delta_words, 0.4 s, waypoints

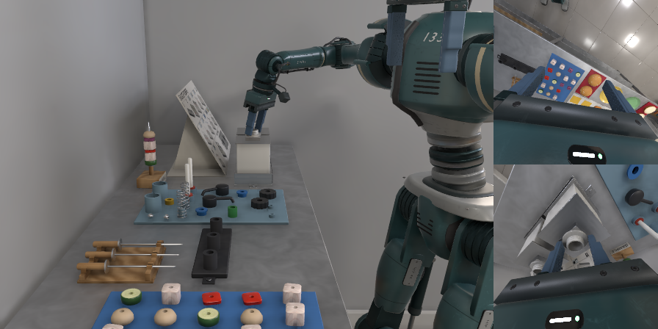R 20 306 1475, -22 97 13, -51 0 -86, 46. L 234 47 684, 0 100 0, 28 0 -96, 110. Base. Camera 1341, 0 27 96, 100 0 0

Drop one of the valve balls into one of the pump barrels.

R left 7 up 22 near 9 ccw 1 L right 0 B500500500
